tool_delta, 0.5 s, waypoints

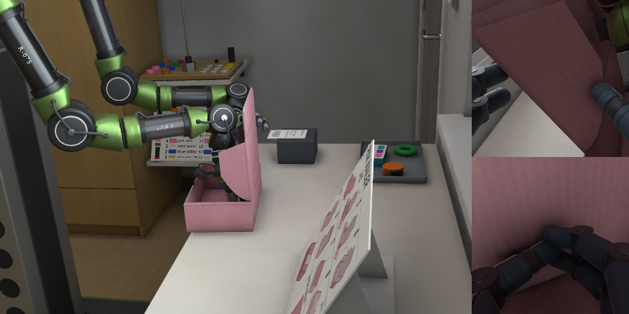R -44 654 1347, 16 93 33, 12 -35 93, 0, tips 0 0 142, 12 4 143, -12 4 145. L 1 517 1454, 36 0 -93, -68 68 -27, 67, tips 0 44 145, 12 -41 146, -12 -41 146. Base. Camera 1390, -3 36 93, 100 8 0

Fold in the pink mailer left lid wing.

R504493513501500500500t500515491i500483495m500485492 L505492531490514543499t500500500i500500500m500499500 B500500500
